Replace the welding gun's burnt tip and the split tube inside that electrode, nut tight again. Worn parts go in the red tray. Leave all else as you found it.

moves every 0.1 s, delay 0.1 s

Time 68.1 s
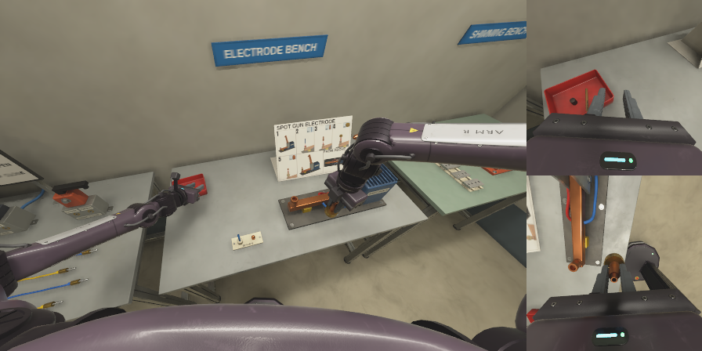C551 R561634322500600500546500411019e612532278 L429664367520558579596504473032e381583257 E502550

L539492456495515502500
L539493456494515502500
L539493456495516503500
L539493456495516503500
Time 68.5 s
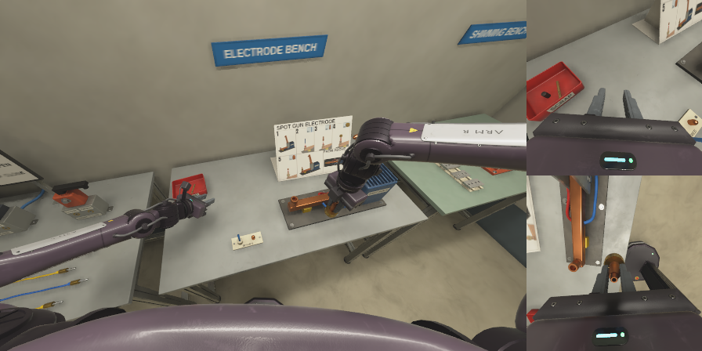C551 R561634322500600500546500411019e612532278 L446662348535565567587504451032e377577253 E502550

L538494456494515502500
L538493456495515502500
L537493456495515502500
L535495458495515503500
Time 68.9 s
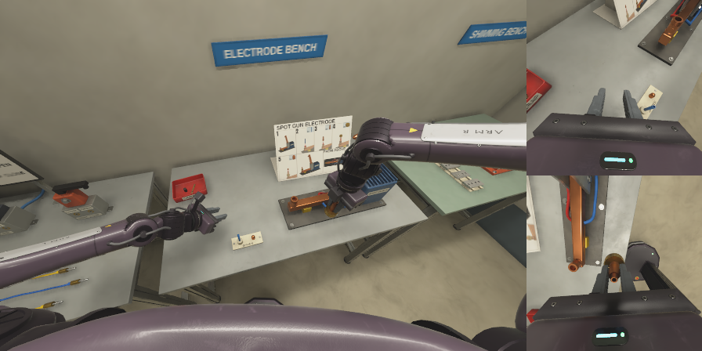C551 R561634322500600500546500411019e612532278 L463659329546571553573503432032e376575252 E502550

L531500466496512502500
L524507476497508501500
L515515487498505500500
L508519497e507512510
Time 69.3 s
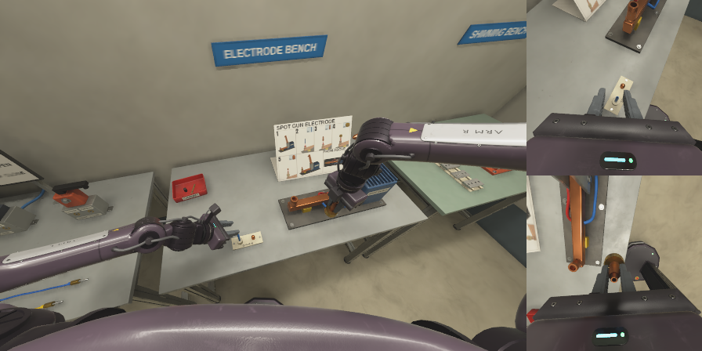C551 R561634322500600500546500411019e612532278 L476659314552576540560501420032e377578254 E502550

L504516500
L502509501500500500500
L500505499
hold
